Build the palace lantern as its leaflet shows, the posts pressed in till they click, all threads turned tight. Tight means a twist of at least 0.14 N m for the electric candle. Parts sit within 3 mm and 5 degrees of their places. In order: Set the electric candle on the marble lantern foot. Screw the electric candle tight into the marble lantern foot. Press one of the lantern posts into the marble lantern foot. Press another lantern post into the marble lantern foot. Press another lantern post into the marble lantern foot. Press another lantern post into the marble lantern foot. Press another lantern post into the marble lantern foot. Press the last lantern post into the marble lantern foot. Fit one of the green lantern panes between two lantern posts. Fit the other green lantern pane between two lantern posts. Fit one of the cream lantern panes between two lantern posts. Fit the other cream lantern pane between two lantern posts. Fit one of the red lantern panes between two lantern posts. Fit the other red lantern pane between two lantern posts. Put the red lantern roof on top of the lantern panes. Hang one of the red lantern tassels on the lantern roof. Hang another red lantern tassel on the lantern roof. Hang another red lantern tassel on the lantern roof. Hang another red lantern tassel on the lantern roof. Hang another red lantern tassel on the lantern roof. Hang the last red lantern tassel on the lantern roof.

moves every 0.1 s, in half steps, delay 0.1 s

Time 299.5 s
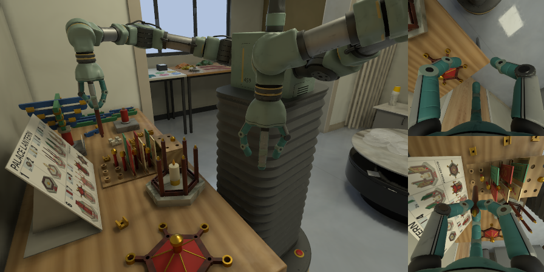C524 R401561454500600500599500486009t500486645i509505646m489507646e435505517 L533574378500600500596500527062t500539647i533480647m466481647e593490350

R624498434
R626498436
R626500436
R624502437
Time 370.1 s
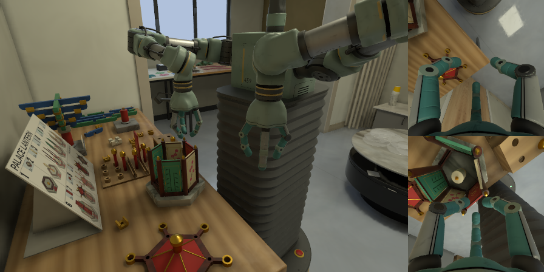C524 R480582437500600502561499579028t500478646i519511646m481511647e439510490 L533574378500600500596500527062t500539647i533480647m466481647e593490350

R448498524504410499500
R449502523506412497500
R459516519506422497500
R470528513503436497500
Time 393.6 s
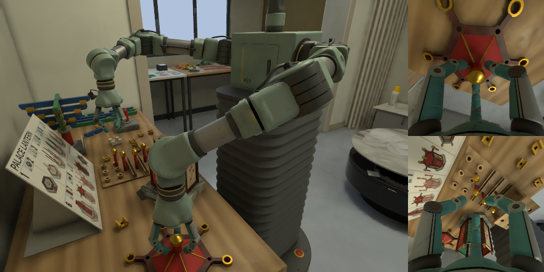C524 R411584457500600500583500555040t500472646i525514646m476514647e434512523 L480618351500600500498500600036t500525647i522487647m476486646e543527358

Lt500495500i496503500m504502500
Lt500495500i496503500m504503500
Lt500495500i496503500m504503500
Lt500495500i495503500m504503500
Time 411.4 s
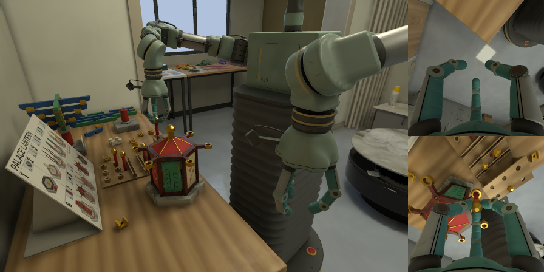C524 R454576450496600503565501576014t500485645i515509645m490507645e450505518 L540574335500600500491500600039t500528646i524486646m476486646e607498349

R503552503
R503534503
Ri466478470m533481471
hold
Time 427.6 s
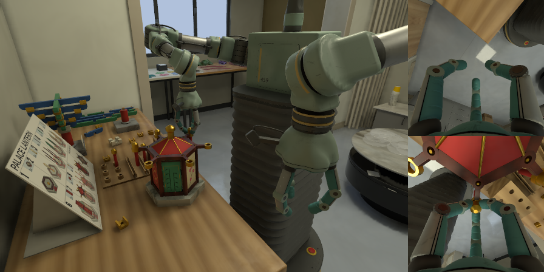C524 R483586452500600501440500580014t500485646i513508646m487508646e450507511 L540574335500600500491500600039t500528646i524486646m476486646e607498349

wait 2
Rt500515492i481488488m519488488
R501496501t500501500i499500500m501500500
Rt500499500i501501500m499501500
R501494501t500498500i502501500m498501500
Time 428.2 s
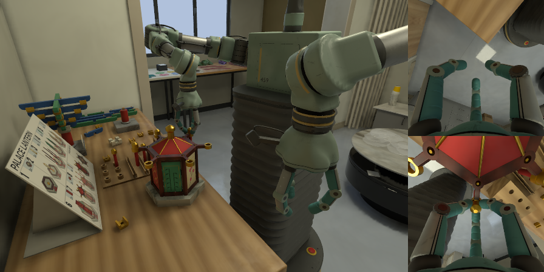C524 R483586452500600501440500580016t500484646i513508646m486508646e450507511 L540574335500600500491500600039t500528646i524486646m476486646e607498349

R501490501t500497499i502501499m498501499
R500482503t500492500i507504500m493504500
R498460507t500487500i512506500m489506500e504470513
R491438517t500490500i510505500m491505500
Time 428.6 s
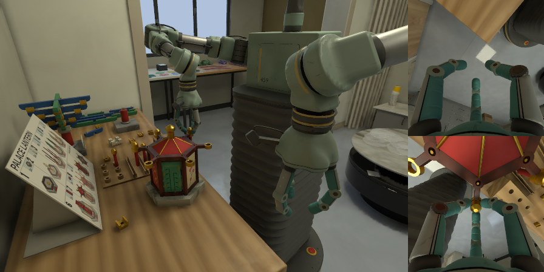C524 R483585452500600501440500580024t500480646i516510646m483510646e450506511 L540574335500600500491500600039t500528646i524486646m476486646e607498349

R471436545i506503500
R451452575t500499500m498501500
R434480602
R426506613
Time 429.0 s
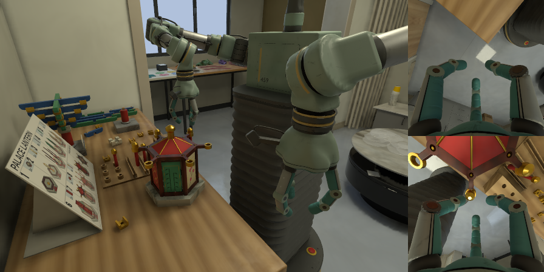C524 R480576457500600500440500580044t500470646i526515646m474515646e451500519 L540574335500600500491500600039t500528646i524486646m476486646e607498349

R426532613
R430556606
R445584587
R458604566
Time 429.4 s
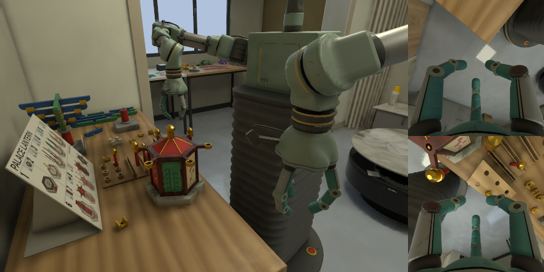C524 R468579474500600500440500580044t500470646i526515646m474515646e453505541 L540574335500600500491500600039t500528646i524486646m476486646e607498349

R474608542
R487596524e494542506
R496564513
R501534504
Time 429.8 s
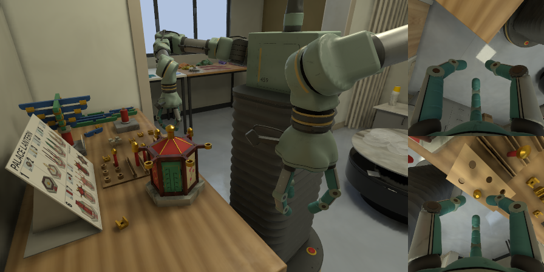C524 R462596483500600501440500580044t500470646i526515646m474515646e453514549 L540574335500600500491500600039t500528646i524486646m476486646e607498349

hold
hold
hold
hold
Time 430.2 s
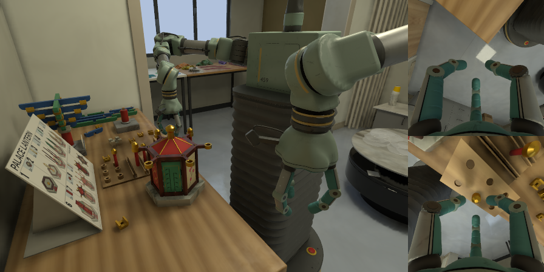C524 R462600483500600500440500580044t500470646i526515646m474515646e453516548 L540574335500600500491500600039t500528646i524486646m476486646e607498349

hold
hold
R503496500
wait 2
R500520500t500504500i496498500m504498500
R500542500
R500550500t500504500i496498500m504498500
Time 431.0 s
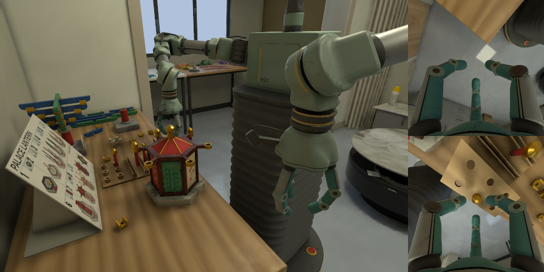C524 R462601483500600500440500580041t500472646i525514646m475514646e453516548 L540574335500600500491500600039t500528646i524486646m476486646e607498349

R500540500t500504500i496498500m504498500
R501522501t500504500i496498500m504498500
R501508501497498500500t500504500i496498500m504498500
Rt500504500i496497500m504498500
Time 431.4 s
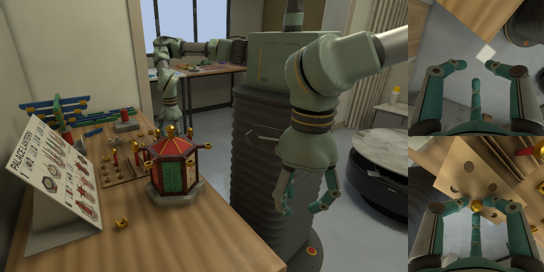C524 R462608483500600501440500580031t500477646i520512646m480512646e452519546 L540574335500600500491500600039t500528646i524486646m476486646e607498349

Rt500504500i496497500m504497500
R501498501500500500500t500504500i496497500m504497500
R501494501t500504500i496498500m504497500
R501476501t500504500i496498500m504498500
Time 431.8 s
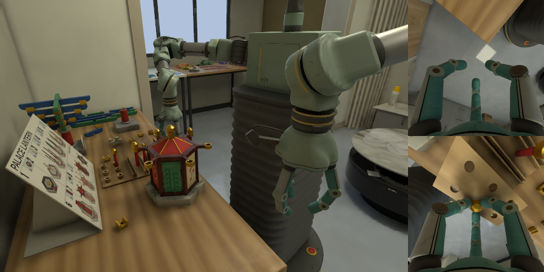C524 R462608483500600500439500579021t500482646i516509647m484509647e452520547 L540574335500600500491500600039t500528646i524486646m476486646e607498349

R503450500t500502501i500501500m501500500
R503414500t500510495i485492492m515492492
R503388500t500521487i472484479m528484479
R501368501t500525484i468481474m532481474
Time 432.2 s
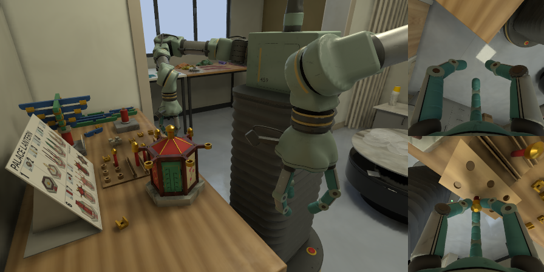C524 R462600483500600500439500579016t500484646i514509646m486508647e453517548 L540574335500600500491500600039t500528646i524486646m476486646e607498349

R503360500t500521487i472483479m527484479
R506356494500492500500t500523486i470482476m530482476e515430505
R513358485500484500500t500525483i467480472m533481472e514424492
R528366465500478500500t500527482i466480470m534480470
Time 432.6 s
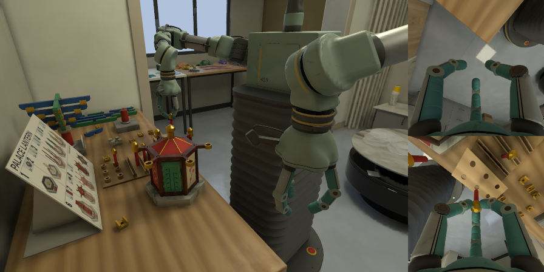C524 R462579482500600499438500578015t500485645i513508646m487508646e455508552 L540574335500600500491500600039t500528646i524486646m476486646e607498349

R541382444501476499500
R557406420503474500500
R570430402501474499500t500526483
R578456391500474500500
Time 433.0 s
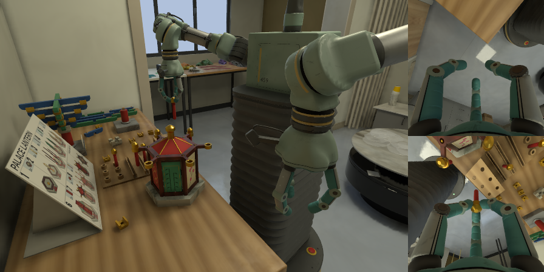C524 R468561473500600500428500570015t500485645i513508646m487508646e456496545 L540574335500600500491500600039t500528646i524486646m476486646e607498350

R581474386500474500500
R583488384500474500500
R583494381499472499500
R584498383499474499500
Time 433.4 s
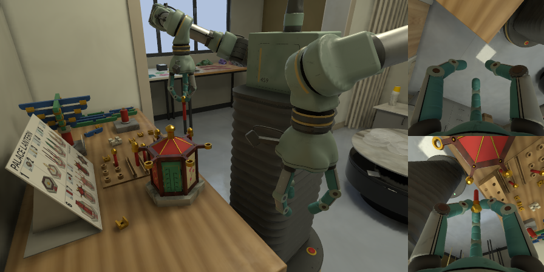C524 R481557455500600501419499559015t500485645i513508646m487508646e456488523 L540574335500600500491500600039t500528646i524486646m476486646e607498350

R584498383499474499500e527486352
R583504384499474499500
R578512391497474500500
R560534415497478500500
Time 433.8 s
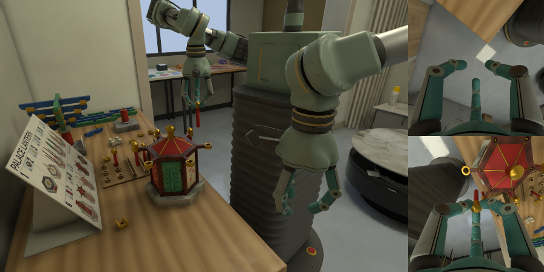C524 R493557436500600501411500546015t500485645i513508646m487508646e459486500 L540574335500600500491500600039t500528646i524486646m476486646e607498350

R541548444497482500500
R520544475i468478471
R507526493
hold
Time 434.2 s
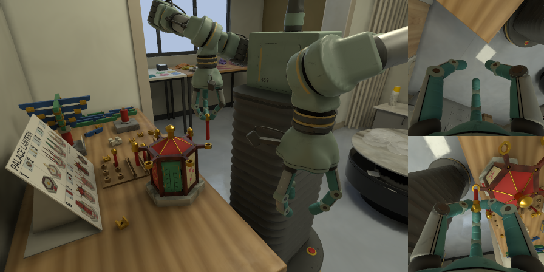C524 R500564427500600500407500538014t500485645i513509645m488508645e463489485 L540574335500600500491500600039t500528646i524486646m476486646e607498349

hold
hold
hold
hold
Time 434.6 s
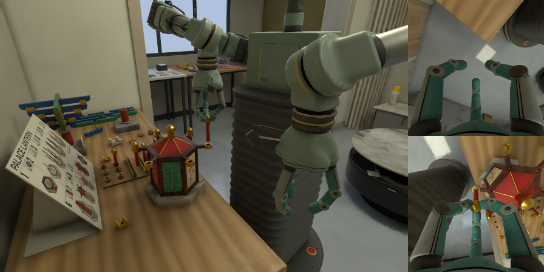C524 R500564427500600500407500537014t500485645i513509645m488508645e462490484 L540574335500600500491500600039t500528646i524486646m476486646e607498349

hold
R499498504
hold
R500498506
Ri468477472m533479471
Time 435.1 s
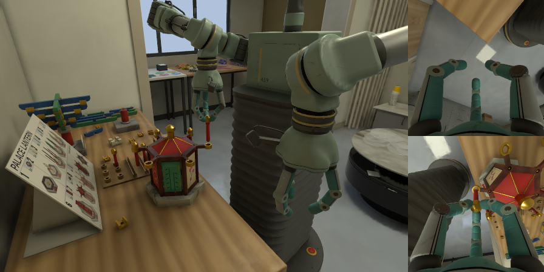C524 R500564427500600500407500538014t500485645i513509645m488508645e462490485 L540574335500600500491500600039t500528646i524486646m476486646e607498349

hold
hold
R500502503501500501500
R501508504500498503500
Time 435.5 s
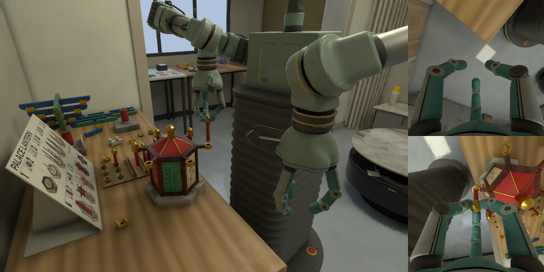C524 R500564427500600500407500538014t500485645i513508645m488508645e462490485 L540574335500600500491500600039t500528646i524486646m476486646e607498349

R501516504
R501522504
R501526504500500500500
R500532503t500527482i468477472m532478471
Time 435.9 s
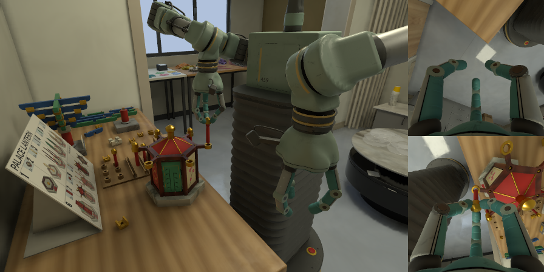C524 R500567427499600500407499537014t500485645i513508645m488508645e462491484 L540574335500600500491500600039t500528646i524486646m476486646e607498349

R500544503
R500560503
R501570504
R501574504
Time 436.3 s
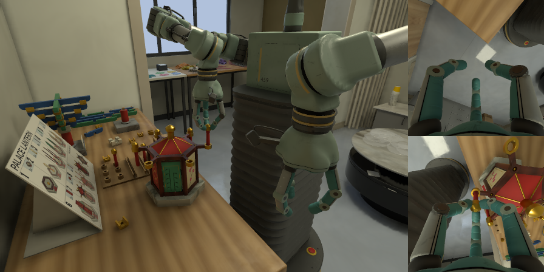C524 R500573427499600500407499537014t500484645i513508645m488507645e461495482 L540574335500600500491500600039t500528646i524486646m476486646e607498349

R501560504
R501546504
R500524503
hold
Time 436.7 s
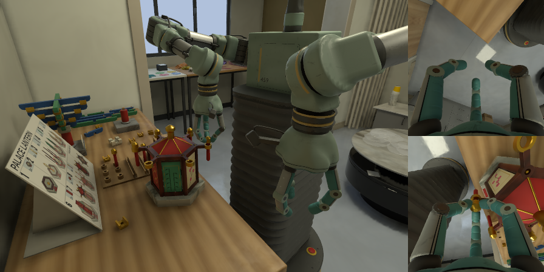C524 R500584427499600500407499537014t500484645i513508645m488507645e460502480 L540574335500600500491500600039t500528646i524486646m476486646e607498349

hold
hold
Rt500522487i475483481m525483480
R500496503t500508496i491493495m509494495
R500494503t500499500i501500500m499500500
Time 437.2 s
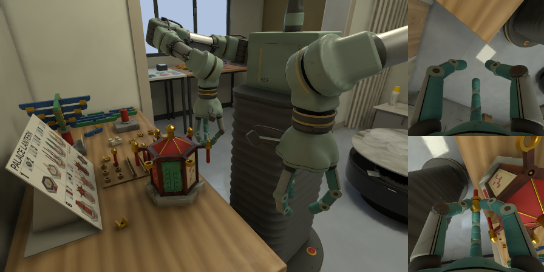C524 R500585427499600500407499537015t500484645i513508645m487507645e460503480 L540574335500600500491500600039t500528646i524486646m476486646e607498349

Rt500498500i502501500m498501500
R501490504t500497500i502501500m498502500
R501482504t500497500i503502500m497502500
R497456506t500488500i511506500m489507500
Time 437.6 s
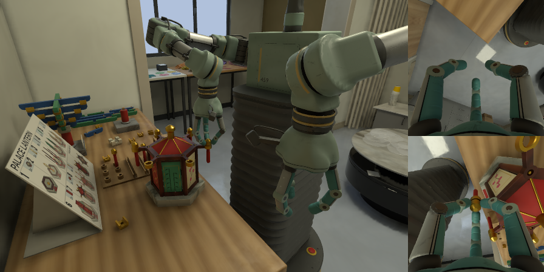C524 R500585427499600500407499537021t500480646i515509646m485509646e460503480 L540574335500600500491500600039t500528646i524486646m476486646e607498349

R490432510t500490500
R463420528
R433424548t500498501i504502501m496502501
R403446566
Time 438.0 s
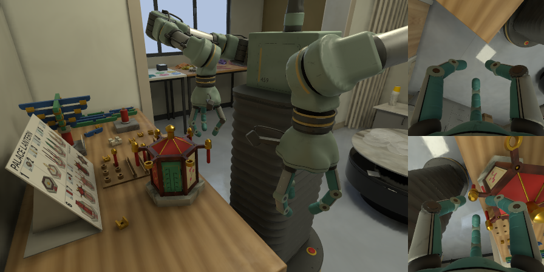C524 R497575429499600500407499537043t500470646i525515646m475515646e460497483 L540574335500600500491500600039t500528646i524486646m476486646e607498349

R385470577
R378488584
R375496584
R375498584
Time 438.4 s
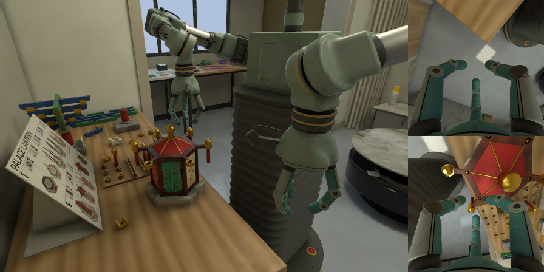C524 R479570440499600500407500537045t500470647i526515647m474515647e455494502 L540574335500600500491500600039t500528646i524486646m476486646e607498349

R377500583
R377502583
R378510584501500499500
R380522583
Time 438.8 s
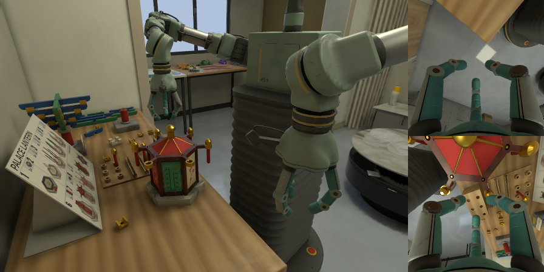C524 R460571453500600500407500537045t500470647i526515647m474515647e453496520 L540574335500600500491500600039t500528646i524486646m476486646e607498349

R383538580
R391560574
R403580566
R423604555e490554515
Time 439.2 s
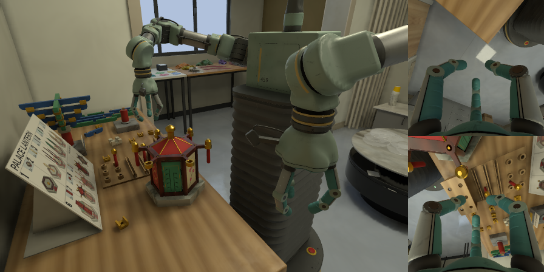C524 R441577465501600500407501537045t500470647i526515647m474515647e452501532 L540574335500600500491500600039t500528646i524486646m476486646e607498349

R443616541
R466618528
R481604515
R493570507
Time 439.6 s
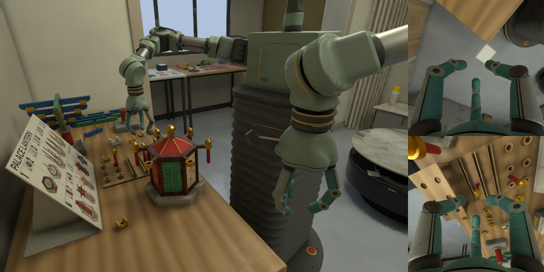C524 R432595471501600500407501537045t500470647i526515647m474515647e451509535 L540574335500600500491500600039t500528646i524486646m476486646e607498349

hold
R501510501
hold
hold
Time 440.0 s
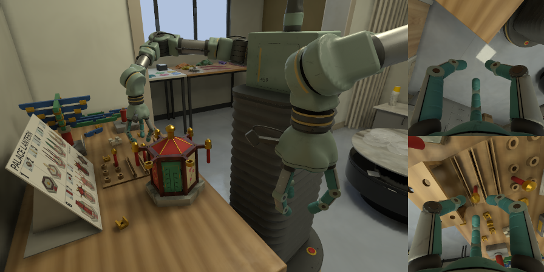C524 R431602472500600500407500537045t500470647i526515647m474515647e450514534 L540574335500600500491500600039t500528646i524486646m476486646e607498349

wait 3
R503496500
hold
R504496499
hold
hold
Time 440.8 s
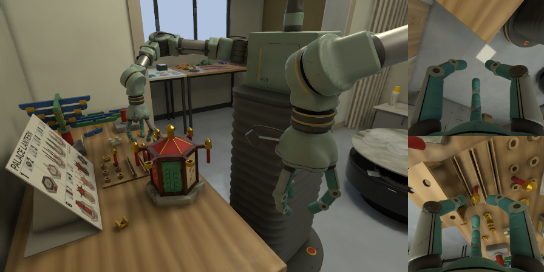C524 R431602471500600500407500537045t500470647i526515647m474515647e450514534 L540574335500600500491500600039t500528646i524486646m476486646e607498349

hold
hold
R503522503t500506500i495497500m505497500
R503544503
R503552503t500506500i495497500m505497500
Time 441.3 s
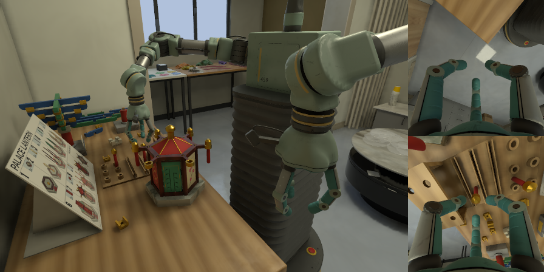C524 R431603471500600500407500537040t500473647i524514647m476514647e450514534 L540574335500600500491500600039t500528646i524486646m476486646e607498349

R501540501t500506500i495497500m505497500
R501522501t500506500i495497500m505497500
Rt500506500i495497500m505497500
Rt500506500i495497500m505497500
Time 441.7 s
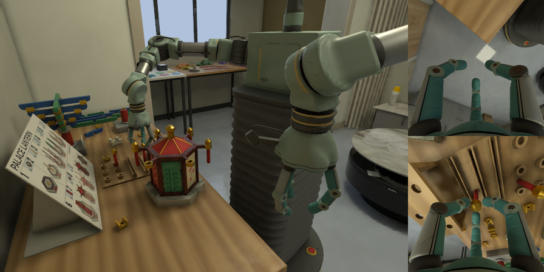C524 R431610471500600500407500537026t500480647i519511647m481511647e449519532 L540574335500600500491500600039t500528646i524486646m476486646e607498349

Rt500506500i495497500m505497500
Rt500506500i495497500m505497500
R501492501t500506497i492495496m508495496
R501472501t500517490i478487485m522487485
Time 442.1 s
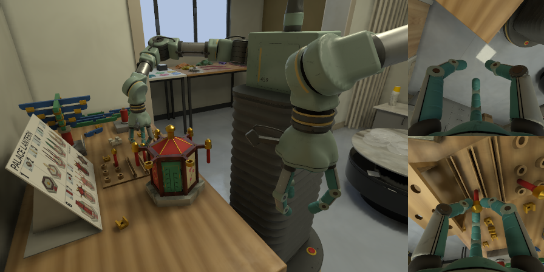C524 R432610471500600500407500537018t500485648i515509648m485509648e449519532 L540574335500600500491500600039t500528646i524486646m476486646e607498349

R503446500t500527481i466480471m534480471
R504412493t500530479i464480468m536479468
R507386485t500529480i465480469
R512370472
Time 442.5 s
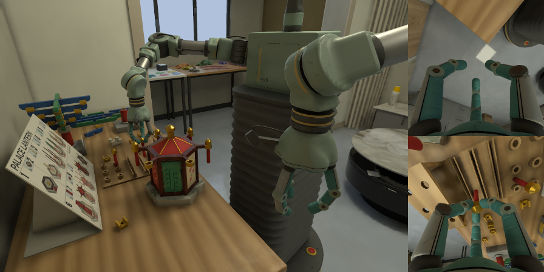C524 R432602471500600500407500537014t500487646i514508646m486508646e450516533 L539574335500600500491500600039t500528646i524486646m476486646e607498349

R516364456t500528481
R524370435501498499500
R528380417
R536398402
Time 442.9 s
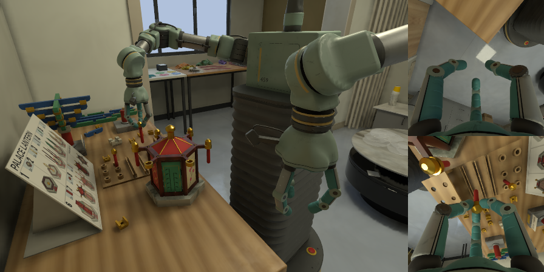C524 R434582464500600500407500537014t500487646i514508646m486509646e451505531 L540574335500600500491500600039t500528646i524486646m476486646e607498349

R540412389500498500500
R543430378
R545444371
R546458366
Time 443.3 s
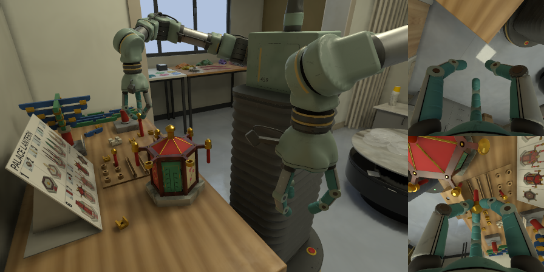C524 R440568446500600500407500536014t500487646i514508646m486509646e452497517 L540574335500600500491500600039t500528646i524486646m476486646e607498349

R549470364
R548480362500498500500
R549488361
R548492362
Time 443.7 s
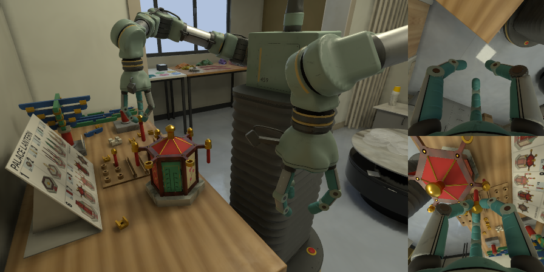C524 R447564424501600501406500535014t500487646i514508646m486509646e456494496 L540574335500600500491500600039t500528646i524486646m476486646e607498349

R548496365499498501500i465481469
R543502383
R534508409
R522510445
